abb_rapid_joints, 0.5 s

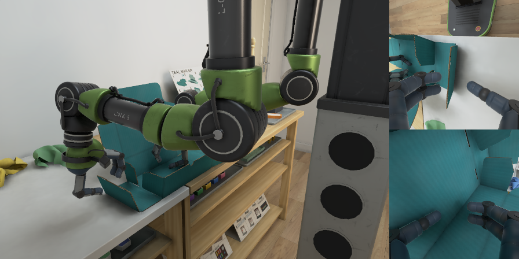R joints -22 -7 92 1 -84 -41, 435 -13 24, 32 59 -74, 34 66 67, 42, tips 0 -30 130, 12 29 131, -12 29 131. L joints 11 -11 109 -11 -95 -103, 381 235 84, -1 -48 -88, 2 88 -48, 41, tips 0 30 129, 12 -28 130, -12 -29 130. Torso joints 757. Base. Camera -161 576 436, 58 -75 -32, -79 -61 -1
T_ROB_R: MoveAbsJ [-21.7,-6.6,92.1,0.9,-83.5,-40.7], vmax, fine, tool0;
T_ROB_R: g_MoveTo 41.7;
T_ROB_R: Set_thumb [0.0,-29.8,129.9];
T_ROB_R: Set_index [11.5,28.8,130.6];
T_ROB_R: Set_middle [-11.5,29.2,130.9];
T_ROB_L: MoveAbsJ [10.9,-11.2,109.1,-11.4,-95.4,-103.3], vmax, fine, tool0;
T_ROB_L: g_MoveTo 40.9;
T_ROB_L: Set_thumb [0.0,29.5,129.4];
T_ROB_L: Set_index [11.5,-28.5,130.3];
T_ROB_L: Set_middle [-11.5,-28.5,130.3];
Set_torso [756.8];
Set_base [0.0,0.0,0.0];

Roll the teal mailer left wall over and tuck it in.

T_ROB_R: MoveAbsJ [-21.4,-6.8,90.4,1.9,-81.3,-41.0], vmax, fine, tool0;
T_ROB_R: g_MoveTo 60.1;
T_ROB_R: Set_thumb [0.0,-48.2,135.5];
T_ROB_R: Set_index [11.5,29.2,130.5];
T_ROB_R: Set_middle [-11.5,29.0,130.8];
T_ROB_L: MoveAbsJ [14.9,-8.5,94.4,1.9,-86.3,-106.3], vmax, fine, tool0;
T_ROB_L: g_MoveTo 41.7;
T_ROB_L: Set_thumb [0.0,30.4,129.2];
T_ROB_L: Set_index [11.5,-28.8,130.4];
T_ROB_L: Set_middle [-11.5,-28.8,130.4];
Set_torso [755.9];
Set_base [-0.1,-0.1,0.0];
